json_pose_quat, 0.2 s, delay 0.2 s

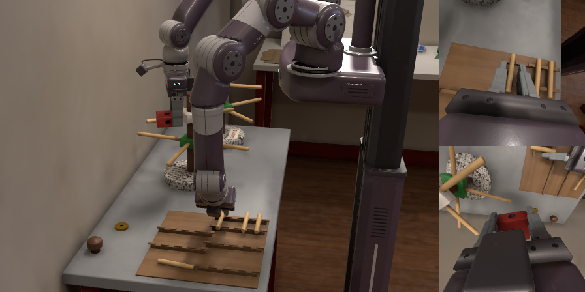R 411 151 260, 0 0 -100, -32 95 0, 57. L 276 252 54, 0 -71 -71, -100 -1 0, 24. Base. Camera 70 1538 763, 15 -91 -38, -99 -17 1
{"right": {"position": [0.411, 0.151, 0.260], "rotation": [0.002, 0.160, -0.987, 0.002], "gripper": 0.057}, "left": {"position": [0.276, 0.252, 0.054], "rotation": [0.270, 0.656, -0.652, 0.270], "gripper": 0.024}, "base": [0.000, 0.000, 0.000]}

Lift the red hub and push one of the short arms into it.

{"right": {"position": [0.412, 0.150, 0.261], "gripper": 0.047}, "left": {"position": [0.274, 0.251, 0.050], "rotation": [0.267, 0.657, -0.653, 0.267]}}
